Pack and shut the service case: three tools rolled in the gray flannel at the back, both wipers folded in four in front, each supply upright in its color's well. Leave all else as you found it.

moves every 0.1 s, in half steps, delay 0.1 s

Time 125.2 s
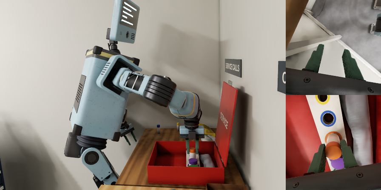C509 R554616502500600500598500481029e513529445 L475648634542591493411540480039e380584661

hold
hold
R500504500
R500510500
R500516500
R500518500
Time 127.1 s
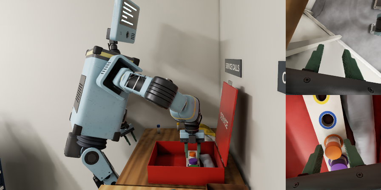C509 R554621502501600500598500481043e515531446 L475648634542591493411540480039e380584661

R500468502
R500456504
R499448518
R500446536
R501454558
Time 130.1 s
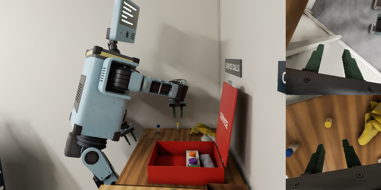C509 R557607630500600500598500481037e546547554 L475649634542591493411540480039e380584661

R499524524
R499516516
hold
hold
hold
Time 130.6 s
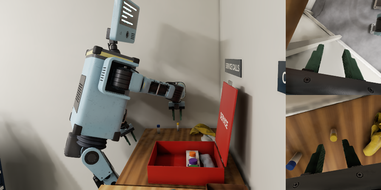C509 R557613636500600500598500481037e541549561 L475648634542591493411540480039e380584661

hold
R502508502500500500497
R504518504500500500497
R504528508500500500497
R506532508500500498496
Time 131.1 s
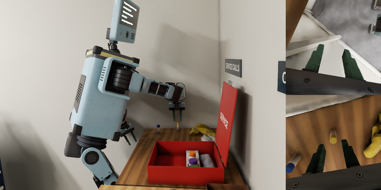C509 R557615636500600500598500481032e540550561 L475648634542591493411540480039e380584661

R504534506
R502532502
R500524500
R500516500
R500510500
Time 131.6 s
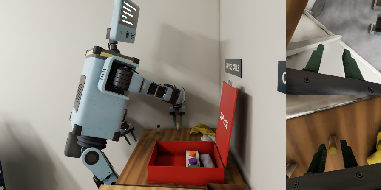C509 R558623637501600500598499481030e537553564 L475648634542591493411540480039e380584661

hold
hold
hold
R500500500500500500497
hold
R500500500500500500497
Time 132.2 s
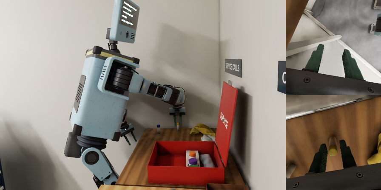C509 R558624637501600500598499481027e537554564 L475648634542591493411540480039e380584661

hold
R500500500500500502497
hold
R500500500500500500497
hold
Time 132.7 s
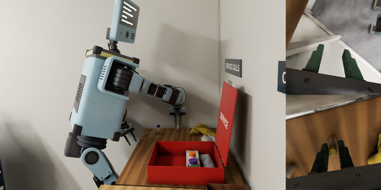C509 R558624637500600500598500481018e537554565 L475648634542591493411540480039e380584661

R500500500500500500497
hold
R500500500500500500497
hold
R500500500500500500497
R500500500500500500497
R500500500500500500497
R500500500500498500497
R500500500500500500497
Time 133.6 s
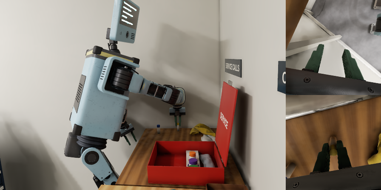C509 R558624637500600500598500481015e537554565 L475648634542591493411540480039e380584661

R500496500500500500497
R500488500500500500497
R500478496500500500497
R500466492500500500497
R503454482500500500497e530478472
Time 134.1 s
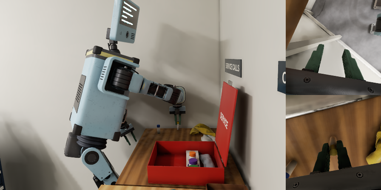C509 R558620636500600500598500481015e538553564 L475648634542591493411540480039e380584661

R508444468500500500497
R509442452500500500497
R511442443500500500497
R510452430500500500497
R506464420500500502497
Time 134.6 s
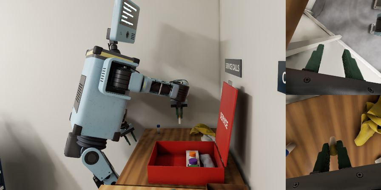C509 R560605625501600501598499481015e547548551 L475648634542590493411540480039e380584661

R503478410498500502497
R501488404498500502497e521496405
R499494402500500500497
R499492402500500500497
R498494400498500502497
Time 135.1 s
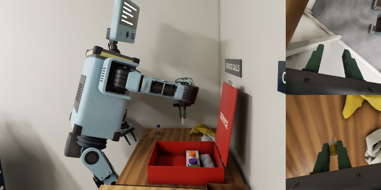C509 R561600601501600501598499481015e554546526 L475648634542590493411540480039e380584661

R499492402498500502497
R501492402500500502497
R501492402500500500497
R500492400500500500497e481482405
R499492402500500502497e475478406
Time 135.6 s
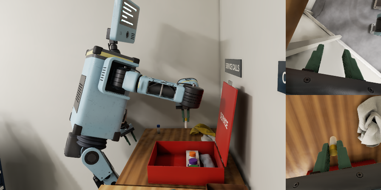C509 R561598574501600501598499481015e553546500 L475648634542590493411540480039e380584661

R499492402500500502497
R499494402498500500497
R497496402498500500497
R495496402500500500497
R493500403500500500497
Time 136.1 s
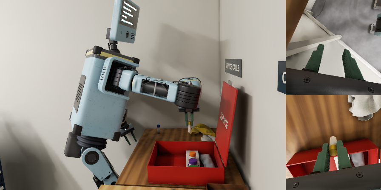C509 R561596547501600500598500481015e543540475 L475649634542591493411540480039e380584661

R493506407500500500497
R494518422500500502497
R495534442498500502497
R498546462498500500497
R501552480500500500497
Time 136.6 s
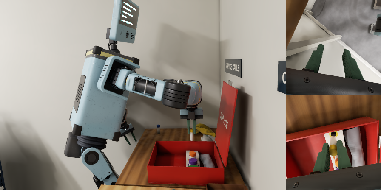C509 R559601526500600500598500481015e530536457 L475648634542591493411540480039e380584661

R500550492500500500497
R500542500500500500497
R500532502500500500497
R500522502500500500497
R500512500500500500497
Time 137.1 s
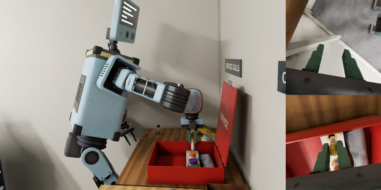C509 R559613525500600500598500481015e528539457 L475648634542591493411540480039e380584661

R500504500500500500497
R500500500500500500497
R500500500500500500497
R500500500500500500497
R498502500500502500497
R498504500500502500497
R496506502500500500497
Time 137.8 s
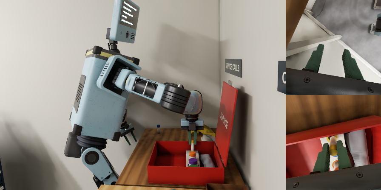C509 R559614525500600500598500481015e528539457 L475648634542591493411540480039e380584661

R496508502500498500497e502496500
R498508500500500500497
R500506500500500500497
R500506500500500500497
R500506500500500500497
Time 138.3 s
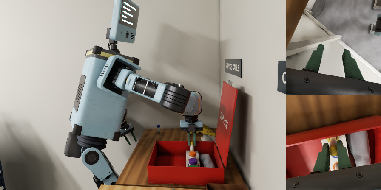C509 R559616525500600500598500481015e529539457 L475648634542591493411540480039e380584661

R500506500500500500497
R500504500500500500497
R500502500500500500497
R498500500500500500497
R498500500500500500497
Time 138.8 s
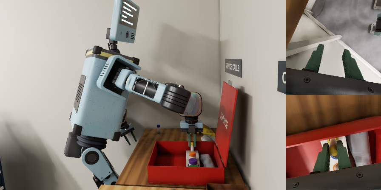C509 R559617525500600500598500481015e529540457 L475648634542591493411540480039e380584661

R500502500500500500497
R500506500500500500497
R500512500500500500497
R500518500500500500497
R500518502500500500497
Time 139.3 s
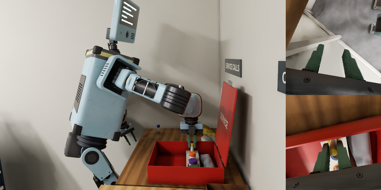C509 R558619525500600500598500481015e529540458 L475648634542591493411540480039e380584661

R500514502500500500497
R500508500500500500497
R500504500500500500497
R500500500500500500497
R500500500500500500497
R500500500500500500497
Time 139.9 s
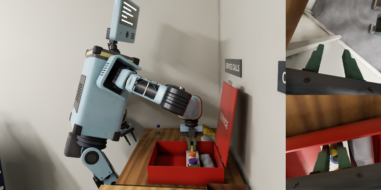C509 R558621525500600500598500481015e529542458 L475648634542591493411540480039e380584661

R500500500500500500515
hold
hold
hold
hold
hold
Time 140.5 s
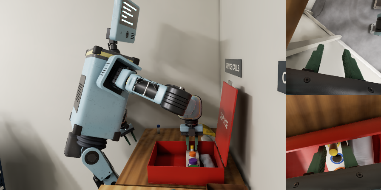C509 R558621525500600500598500481030e529542458 L475648634542591493411540480039e380584661

hold
R500492500
R500482500
R500468500
R500458500
R500450502
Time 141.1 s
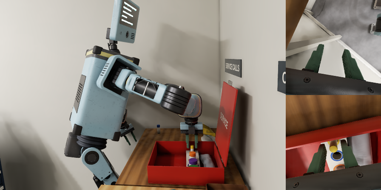C509 R558618525500600500598500481030e529540458 L475648634542591493411540480039e380584661

R498450508500500500503
R492458528
R487468549500500500506
R482480573e543514546
R479486587
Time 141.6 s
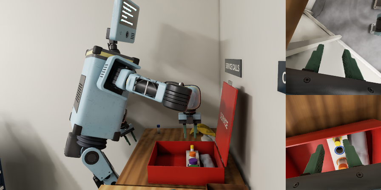C509 R557606531500600500598500481039e531539459 L475648634542591493411540480039e380584661

R475490593
R471494593
R469498592
R467500592500500500503
R467502590e537522590
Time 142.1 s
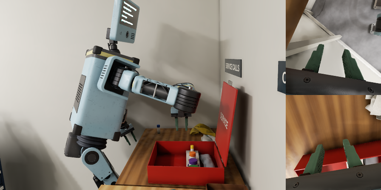C509 R550604555500600500598500481039e544546479 L475648634542591493411540480039e380584661

R467502590e531518592
R467502590e525518594
R467502592
R467502592
R467502592
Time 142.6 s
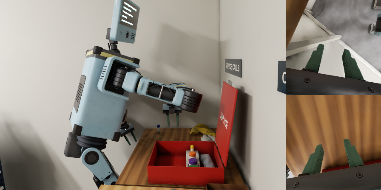C509 R541604580500600500598500481042e552551504 L475649634542591493411540480039e380585661

R467502590
R467502590
R467502592
R467504590
R469506584e481498583
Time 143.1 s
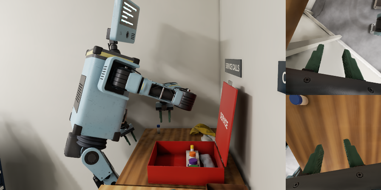C509 R532605605500600500598500481042e550555531 L475648634542591493411540480039e380585661

R472510575
R477516559502500498500
R479524545
R484526537
R486526531
